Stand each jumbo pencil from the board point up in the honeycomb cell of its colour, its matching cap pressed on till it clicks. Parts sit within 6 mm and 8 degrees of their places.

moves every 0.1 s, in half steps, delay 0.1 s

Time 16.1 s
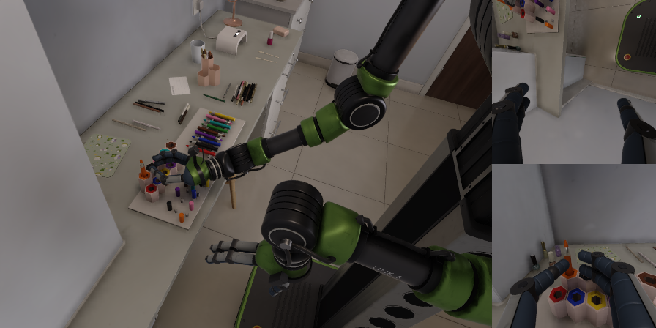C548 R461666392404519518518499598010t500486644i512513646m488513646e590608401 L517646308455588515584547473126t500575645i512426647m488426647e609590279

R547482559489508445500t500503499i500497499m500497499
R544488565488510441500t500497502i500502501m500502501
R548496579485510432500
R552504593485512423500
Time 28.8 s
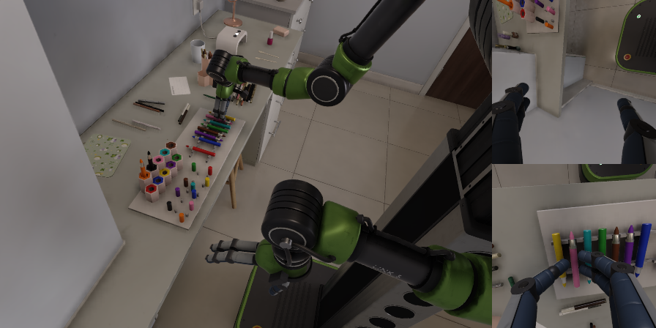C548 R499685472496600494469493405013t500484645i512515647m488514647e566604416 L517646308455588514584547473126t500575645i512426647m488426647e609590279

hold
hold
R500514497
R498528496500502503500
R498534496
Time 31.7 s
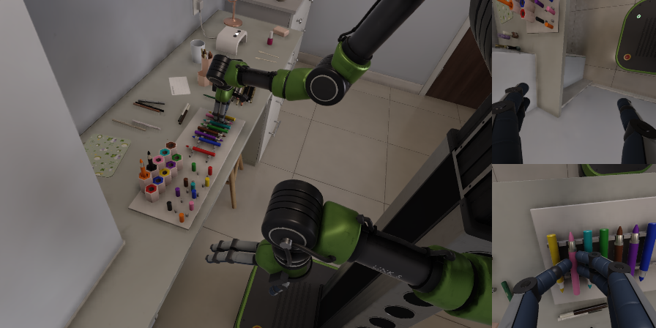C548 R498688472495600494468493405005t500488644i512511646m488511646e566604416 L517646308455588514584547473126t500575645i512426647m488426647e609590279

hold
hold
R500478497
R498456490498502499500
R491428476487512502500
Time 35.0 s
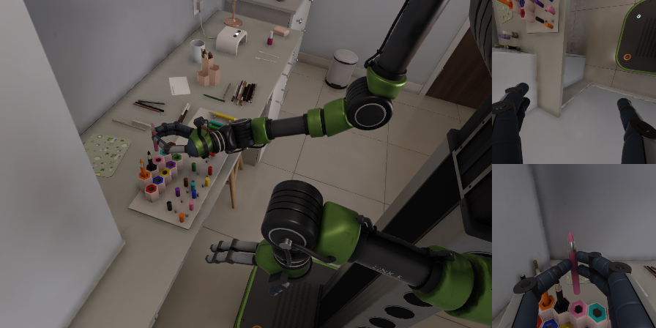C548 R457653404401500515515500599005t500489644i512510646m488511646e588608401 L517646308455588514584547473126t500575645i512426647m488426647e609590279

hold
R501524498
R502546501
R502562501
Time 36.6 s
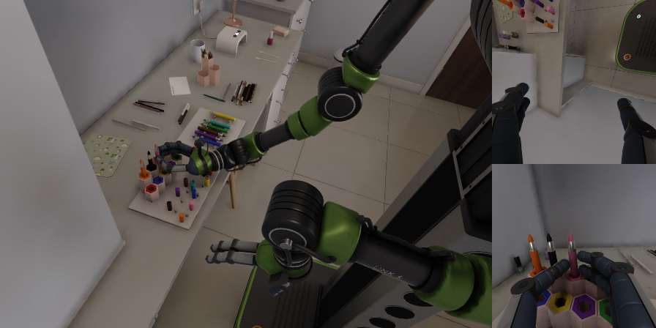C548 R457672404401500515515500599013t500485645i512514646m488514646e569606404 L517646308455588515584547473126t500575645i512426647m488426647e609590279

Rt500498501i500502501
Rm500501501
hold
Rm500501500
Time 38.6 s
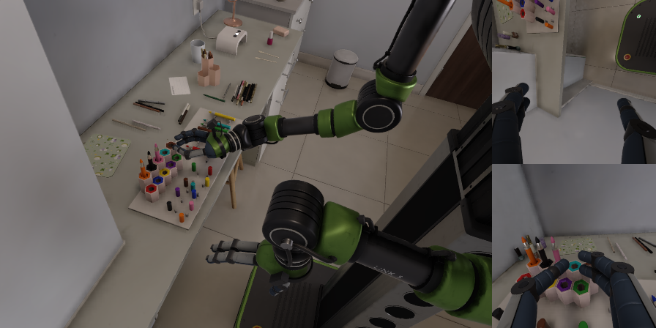C548 R473666417407535512515505599013t500484646i512515647m488514646e597608398 L517646308455588515584547473126t500575645i512426647m488426647e609590279

R565494626477508414500
R564504633477508411500
R562512639477508411500
R559518639477506408500
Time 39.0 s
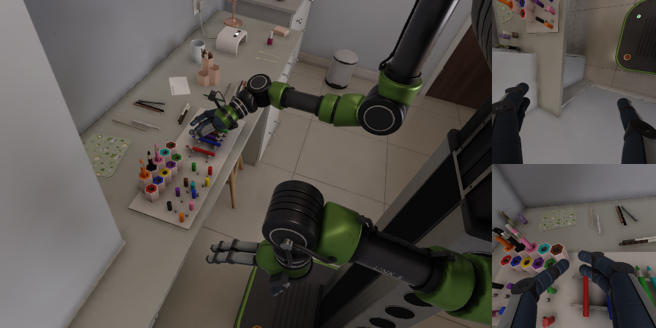C548 R482667436432573508521509597013t500484646i512515647m488514646e593608399 L517646308455588515584547473126t500575645i512426647m488426647e609590279

R552526638477506408500
R546534636475506404500
R541544629475504407500
R533556617477504416500
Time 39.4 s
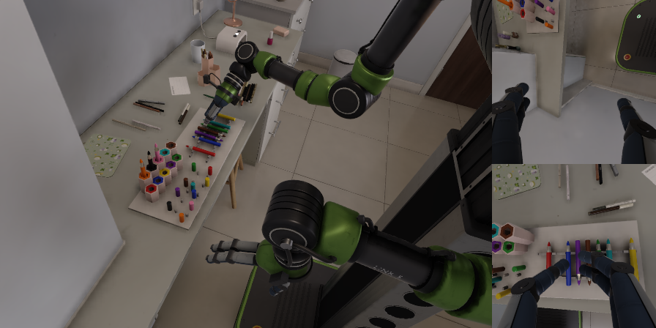C548 R491674457474596498528509596013t500484646i512515647m488514646e575606414 L517646308455588515584547473126t500575645i512426647m488426647e609590279

R528562593483502435500
R520560562489502458500
R514548536
R508530515
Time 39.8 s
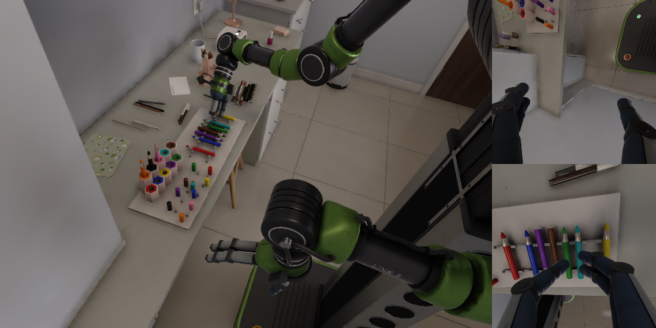C548 R494683467496600492531509595013t500484646i512515647m488514646e560598431 L517646309455588514584547473126t500575645i512426647m488426647e609590279

hold
hold
hold
hold
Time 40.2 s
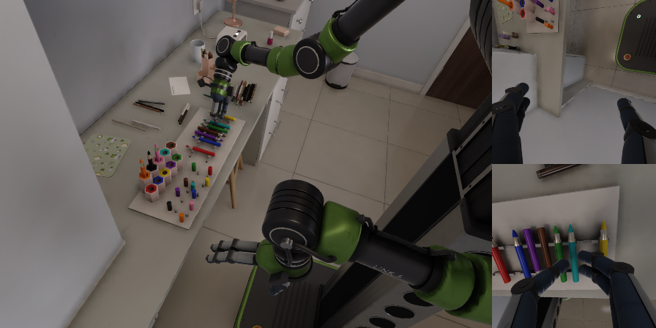C548 R494684467497600492531509595013t500484646i512515647m488514646e558597433 L517646308455588514584547473126t500575645i512426647m488426647e609590279

hold
hold
hold
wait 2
R501514498
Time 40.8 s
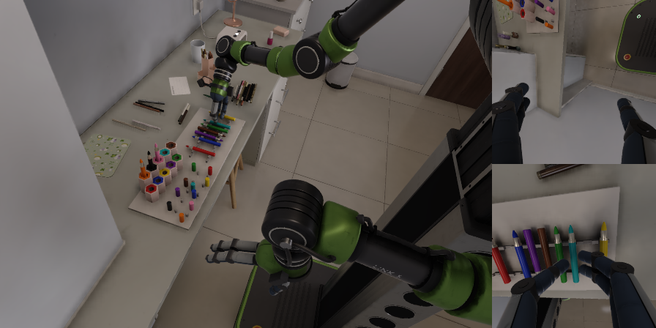C548 R494684467497600492531509595013t500484646i512515647m488514646e558597433 L517646308455588514584547473126t500575645i512426647m488426647e609590279

R501526498498500499500
R501534498
R501530498
hold
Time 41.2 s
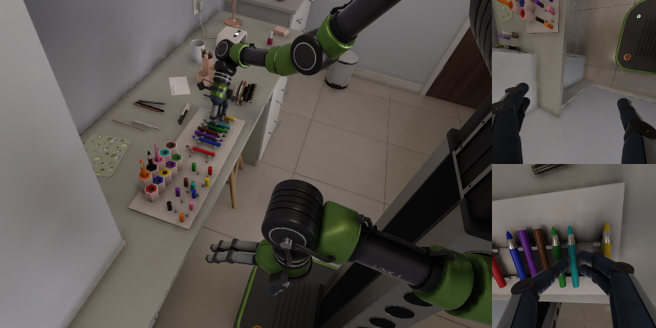C548 R494689467498600491531509595013t500484646i512515647m488514646e556595435 L517646308455588514584547473126t500575645i512426647m488426647e609590279

R501510498t500504500i500495500m500497500
Rt500504500m500496500
R501504498t500499500i500494500m500496500
Ri500499499m500498500
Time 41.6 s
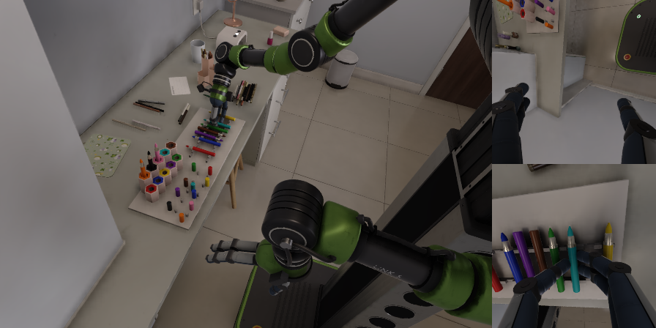C548 R494690467498600491531509595009t500487645i512512647m488512647e555594436 L517646308455588514584547473126t500575645i512426647m488426647e609590279

Rt500504498i500496498m500498499
Rt500509497i500494497m500496498
Rt500512496i500492497m500493497
Ri500492497
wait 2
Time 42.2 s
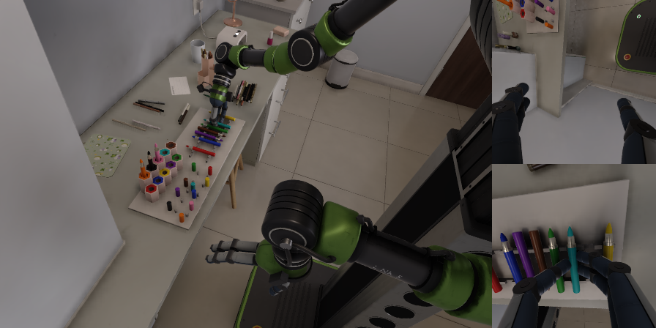C548 R494690467498600491531509595007t500488645i512511647m488511646e555594436 L517646308455588514584547473126t500575645i512426647m488426647e609590279

R501484496
R499462492
R494432479503498508500
R489408464506498521500
R486396440511496542500
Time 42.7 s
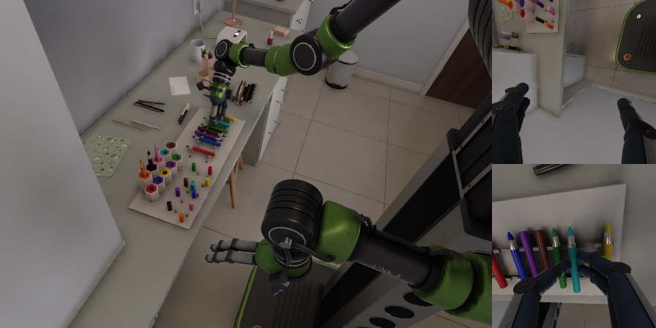C548 R493683465494600492530509595007t500488645i512511647m488512646e560598430 L517646309455588514584547473126t500575645i512426647m488426647e609590279

R480396419516496564500
R473402400520494581500
R467410389522492591500
R459420382522492593500
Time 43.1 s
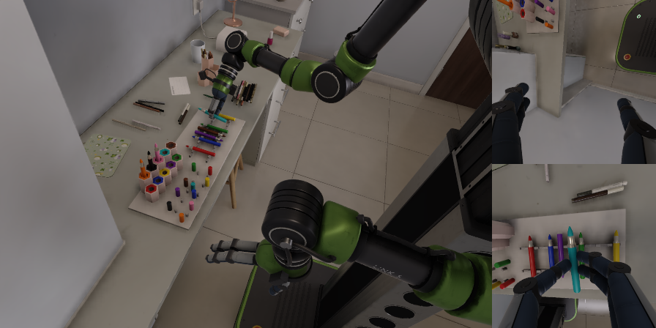C548 R489670455465594499525510596007t500488645i512511647m488512646e578607412 L517646308455588514584547473126t500575645i512426647m488426647e609590279

R455430378523492595500
R448442377522492596500
R445452378524494598500
R439464381524494600500
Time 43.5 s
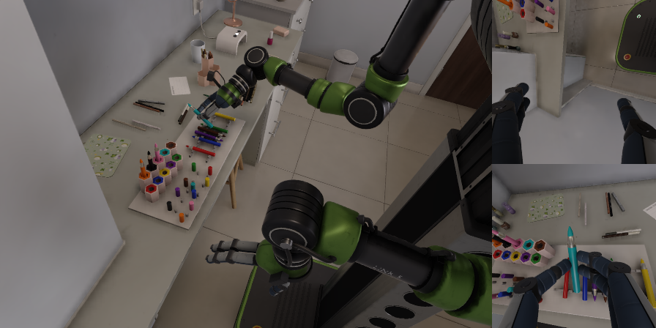C548 R480659436425566506516509598007t500488645i512511647m488512646e594608398 L517646308455588514584547473126t500575645i512426647m488426647e609590279

R437474387524494600500
R429488398522494593500
R427500413520496581500
R428508437514498557500
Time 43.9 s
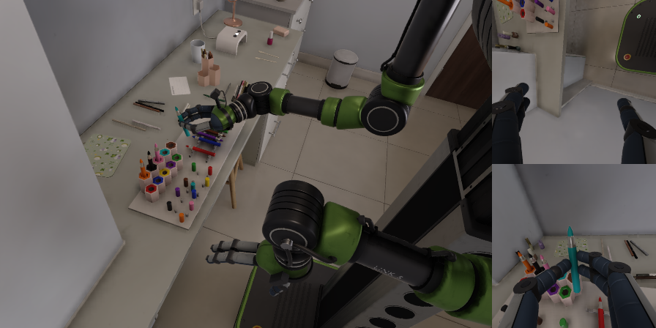C548 R469653419402520507508504600007t500488645i512511647m488512646e595608399 L517646308455588514584547473126t500575645i512426647m488426647e609590279

R436512460509500535500
R456510477
hold
R491502495
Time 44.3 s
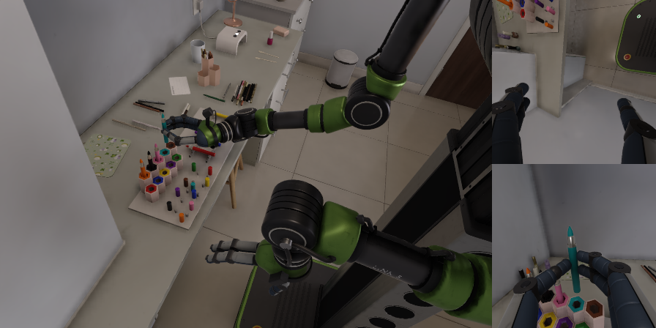C548 R460655412400500508508500600007t500488645i512511647m488512646e586608402 L517646308455588514584547473126t500575645i512426647m488426647e609590279

R498500499
hold
hold
hold
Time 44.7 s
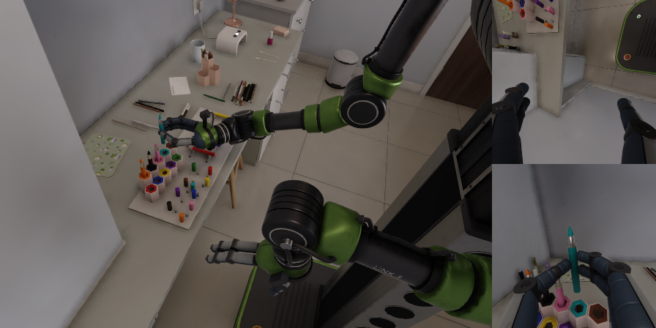C548 R459655412400500508508500600007t500488645i512511647m488512646e585608403 L517646308455588514584547473126t500575645i512426647m488426647e609590279

hold
hold
R502500501
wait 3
R503522500498500499500t500509497i500491497m500492497
R501544498
R501562498
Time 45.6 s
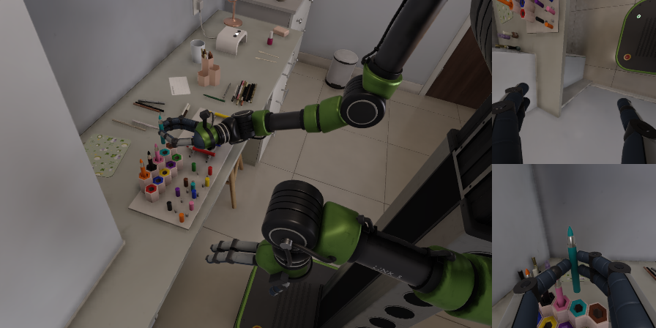C548 R459657412400500508508500600007t500488645i512511647m488512646e584608403 L517646308455588515584547473126t500575645i512426647m488426647e609590279

R501566498
R500560500
R502554501
R502548501
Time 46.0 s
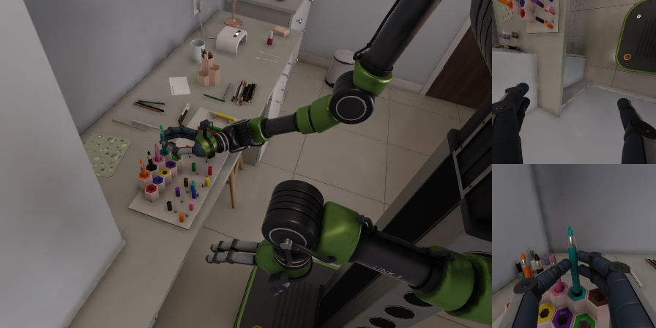C548 R459666412400500508508501600007t500488645i512511647m488512646e575607406 L517646308455588514584547473126t500575645i512426647m488426647e609590279

R503540500t500507497i500493497m500494497
R500526500t500502499i500498499m500498499
Rt500499500i500501500m500501500
Rt500498500i500502500m500502500
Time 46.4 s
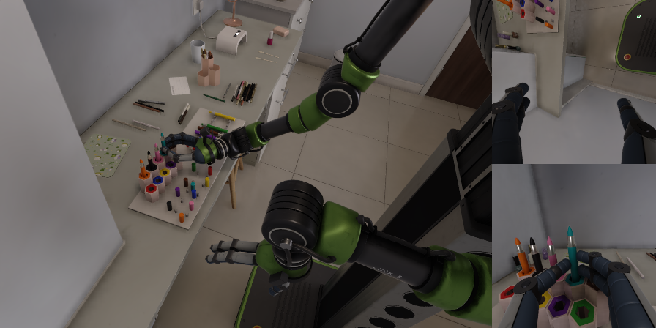C548 R459672412400500508508501600009t500487645i512512647m488512646e569606408 L517646308455588514584547473126t500575645i512426647m488426647e609590279

Rt500497500i500503500m500503500
R503500500t500497500i500503500m500503500
Rt500498500i500504500m500502500
Ri500502500
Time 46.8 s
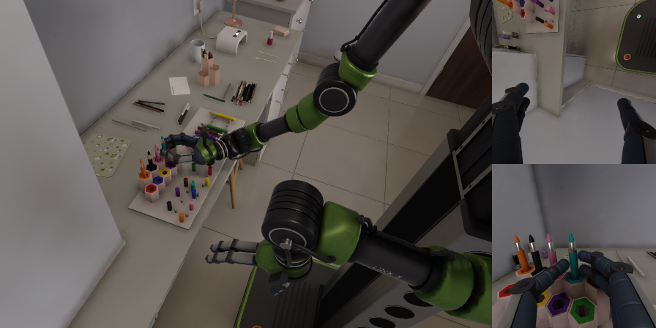C548 R459672412400500508508501600015t500484645i512515647m488515646e568605408 L517646308455588514584547473126t500575645i512426647m488426647e609590279

Rm500501500
hold
Rt500499500
hold
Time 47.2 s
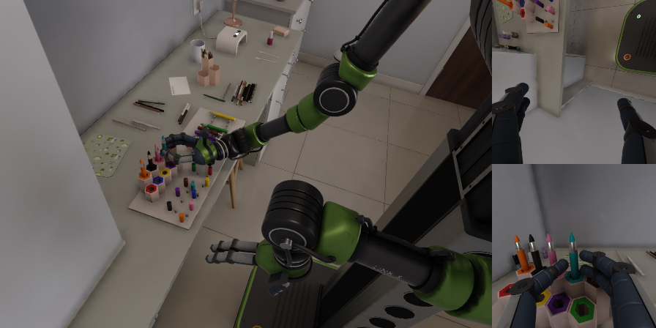C548 R459672412400501508508501600016t500483645i512517647m488516646e568605408 L517646308455588514584547473126t500575645i512426647m488426647e609590279

hold
hold
hold
hold
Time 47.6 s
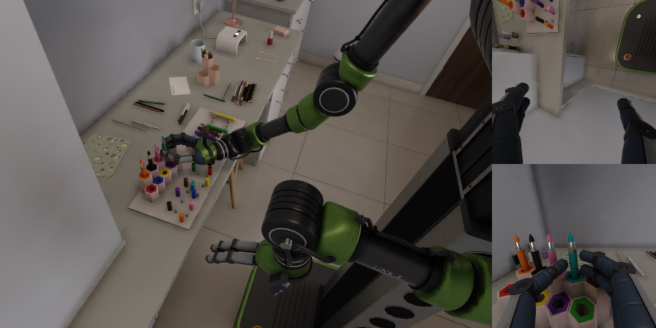C548 R459672412400501508508501600017t500482645i512517647m488516646e568605408 L517646308455588514584547473126t500575645i512426647m488426647e609590279

hold
hold
hold
hold
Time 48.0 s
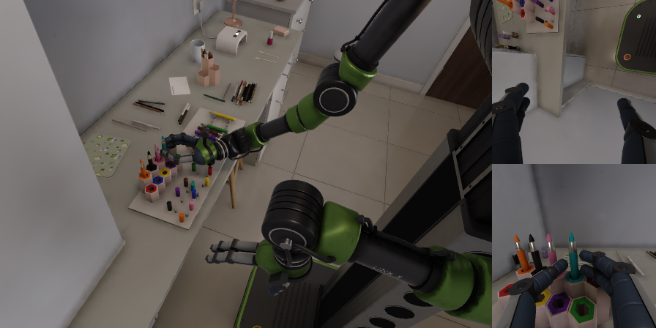C548 R459672412400501508508501600017t500482645i512517647m488516646e568605408 L517646308455588514584547473126t500575645i512426647m488426647e609590279

R517490502
R533480505503498500500i500498499
R555470516517484499500t500503499i500496499m500498500
R566466528535466496500t500502500i500498499
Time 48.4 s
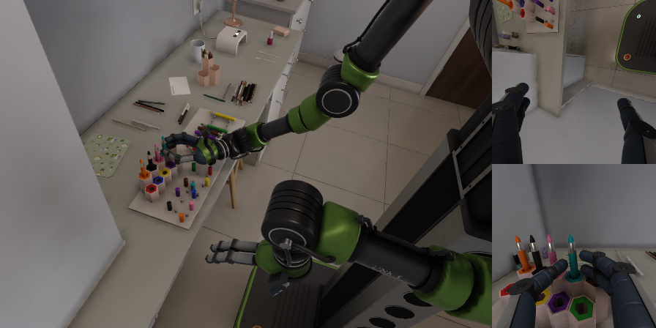C548 R462671413400501507507500600017t500482645i512516647m488516646e575607407 L517646308455588514584547473126t500575645i512426647m488426647e609590279

R565470538552448492500t500503499i500497499m500498499
R557480544565438490500t500501500i500500501m500499500
R550488549570432487500t500502499i500498499m500498499
R543494554574430485500t500506498i500495498m500495499
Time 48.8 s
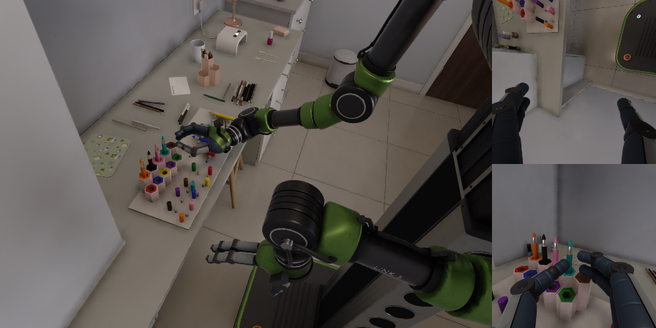C548 R472666418403506478477470593012t500485645i512513646m488514646e581608407 L517646308455588515584547473126t500575645i512426647m488426647e609590279

R541496557574428485500t500499501i500501500m500500501
R538496557576428486500
R537496558576426486500
R534498559576426486500
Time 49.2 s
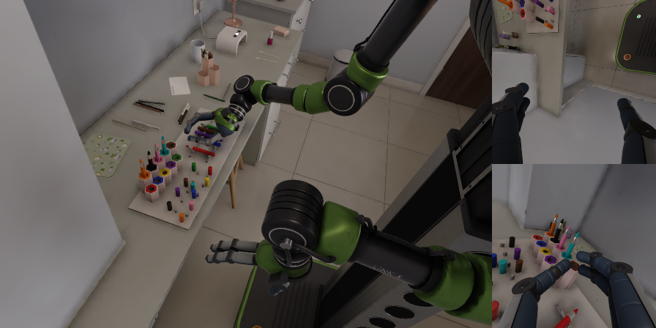C548 R477666425415524453448445566011t500485645i512513646m488513647e575606413 L517646308455588514584547473126t500575645i512426647m488426647e609590279

R532500557576426486500
R529502558576426486500
R526502555576426486500
R526506552576426486500
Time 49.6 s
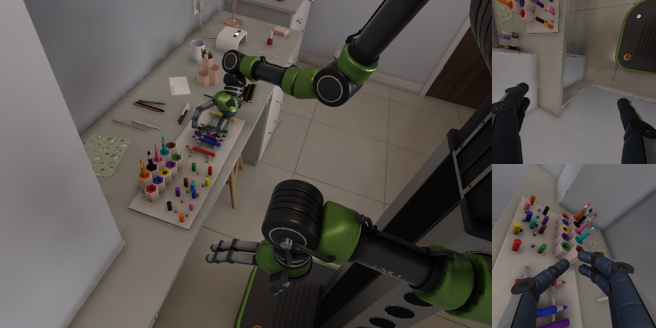C548 R484668434442554439427432510013t500484646i512514646m488514647e569604418 L517646308455588514584547473126t500575645i512426647m488426647e609590279

R523508549576426486500
R522512548576426486500
R520514544576426486500
R518518543574426488500
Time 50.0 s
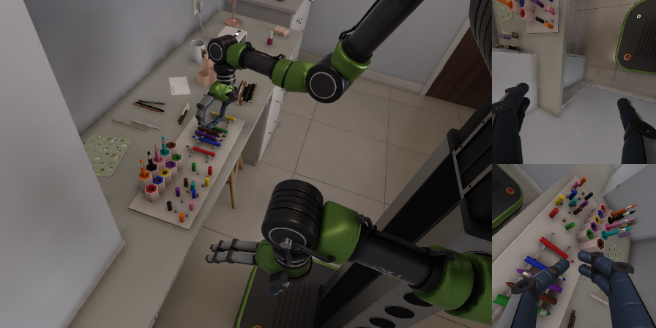C548 R487670441465577447428442462013t500484646i512514646m488514647e565603417 L517646308455588514584547473126t500575645i512426647m488426647e609590279

R518522540574428488500
R518528537574428488500
R518540537571432488500
R517550536565438490500
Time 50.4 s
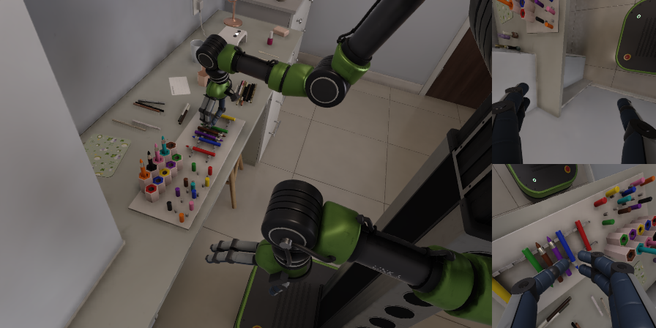C548 R491675449489596475452473417013t500484646i512514646m488514647e566604412 L517646308455588514584547473126t500575645i512426647m488426647e609590279

R516558530546456493500
R511558520528474495500
R508542512
hold
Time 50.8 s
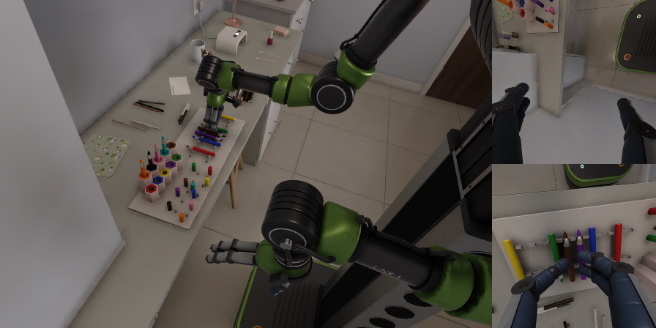C548 R493684453496600493468492405013t500484646i512514646m488514647e567605410 L517646308455588514584547473126t500575645i512426647m488426647e609590279

hold
hold
hold
hold
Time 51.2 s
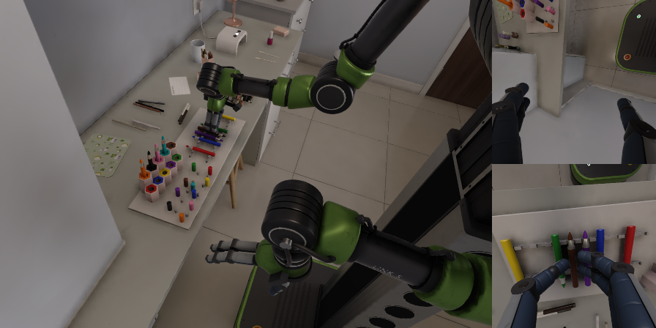C548 R493685454496600494469493405013t500484646i512514646m488514647e567605410 L517646308455588514584547473126t500575645i512426647m488426647e609590279

hold
R500516500
R499530502
R499536502
R499532502
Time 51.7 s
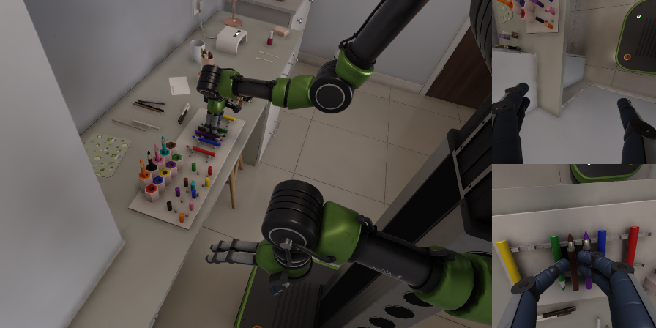C548 R493688454496600494469493405012t500485645i512514646m488514647e566605410 L517646308455588514584547473126t500575645i512426647m488426647e609590279

R500522500
Rm500501500
Ri500498501m500501501
Rt500499500i500501500m500499500
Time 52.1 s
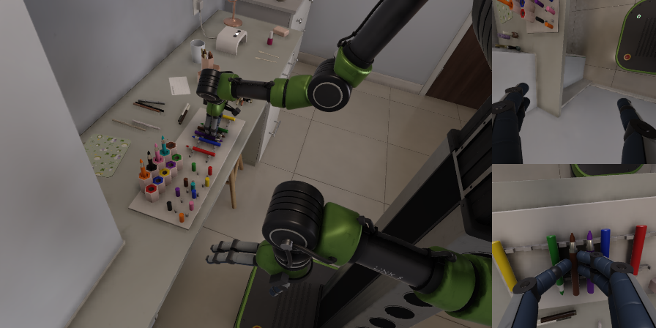C548 R492690454495600495469493405007t500488644i512512646m488512646e565604411 L517646308455588515584547473126t500575645i512426647m488426647e609590279

Rt500502499i500499499m500497499
hold
Ri500499500
R504504498
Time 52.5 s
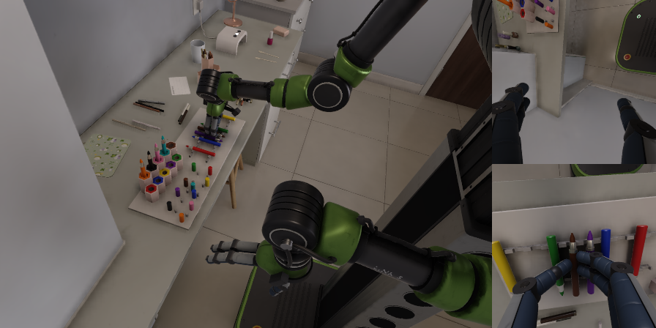C548 R492690454495600494469493405006t500489643i512512645m488511646e565604411 L517646308455588515584547473126t500575645i512426647m488426647e609590279

R504502498
R504500498
hold
hold
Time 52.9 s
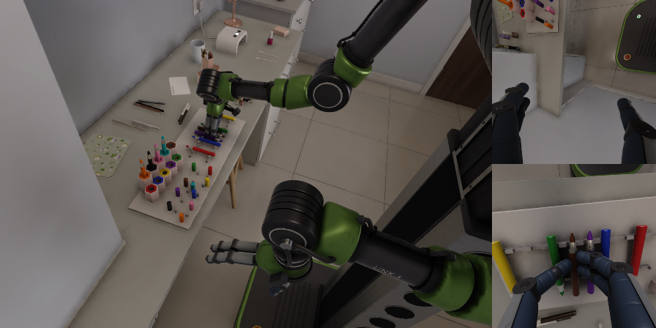C548 R492690454495600494469493405006t500489644i512512645m488511646e565604411 L517646308455588514584547473126t500575645i512426647m488426647e609590279

hold
hold
Rt500502500
R503498500
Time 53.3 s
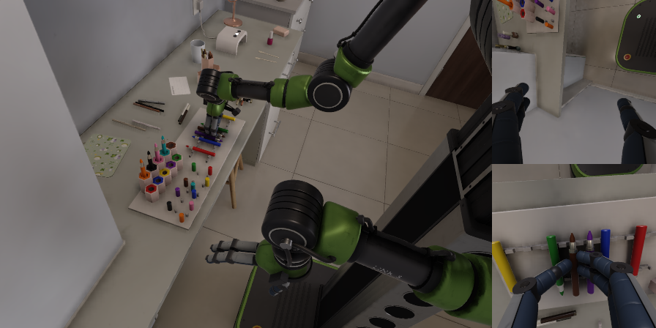C548 R492690454495600494469493405006t500489644i512512646m488511646e565604411 L517646308455588514584547473126t500575645i512426647m488426647e609590279

R503496500
R503494500
R503492500i500498499
R503488500
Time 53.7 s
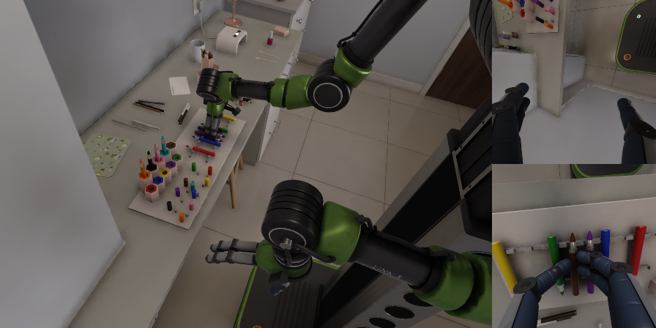C548 R492689454496600494469493405006t500488644i512512646m488511646e565605411 L517646308455588514584547473126t500575645i512426647m488426647e609590279

R501488498
hold
hold
Ri500498500
